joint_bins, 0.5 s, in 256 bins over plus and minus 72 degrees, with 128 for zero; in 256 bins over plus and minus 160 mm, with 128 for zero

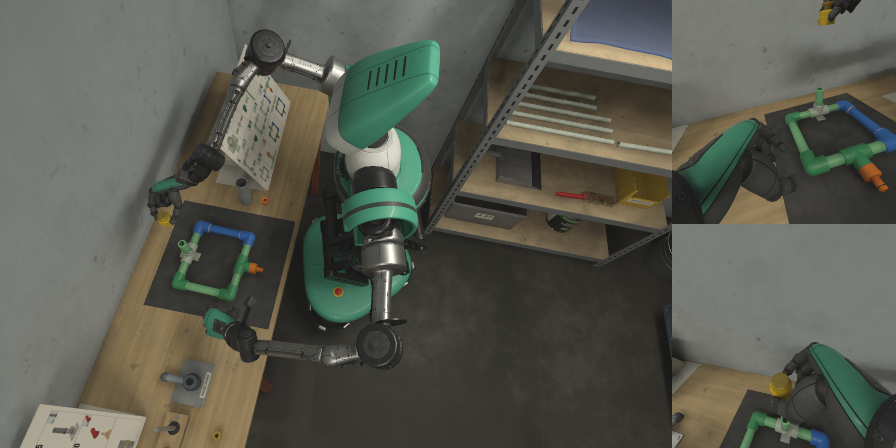R joints 121 13 -112 88 64 -47 125, 610 119 277, 21 60 -77, 95 -32 0, 17, tips 15 24 124, 15 67 125, 7 45 62, -10 43 56, -22 42 51. L joints 76 88 -90 101 133 -34 -24, 475 332 100, -5 -51 -86, -96 25 -9, 23, tips 15 -20 125, 15 -73 126, 6 -43 74, -10 -40 66, -21 -39 59. Torso joints 243. Base. Camera 254 639 1305, -10 -42 -90, -99 9 7

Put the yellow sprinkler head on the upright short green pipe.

103 126 124 125 95 133 144 5 128 128 128 128 128 128 128 128 128 128 128 128 128 128 128 128 128 128 128 129 128 127 61 128 128 128 128 128 128 128 128 128 128 128 128 128 128 128 129 128 128 128
